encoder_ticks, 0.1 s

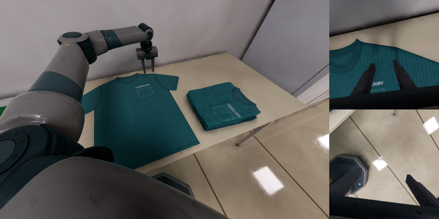R joints 10 105 0 129 -72 88 -143, 373 -472 211, 0 0 -100, 0 -100 0, 128. L joints 90 46 -95 69 84 -82 66, 747 451 72, 11 11 -99, 67 -74 0, 51. Torso joints 601. Base. Head 25 52. Camera 122 31 559, 56 26 -79, 42 -91 0
2159,3247,2045,3517,1228,3046,425,128,3075,2570,967,2829,3000,1118,2795,51,601,0,0,2048,2332,2640

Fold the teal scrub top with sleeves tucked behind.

2158,3247,2045,3517,1228,3046,425,128,3061,2575,971,2789,2991,1133,2783,49,601,0,0,2048,2331,2640
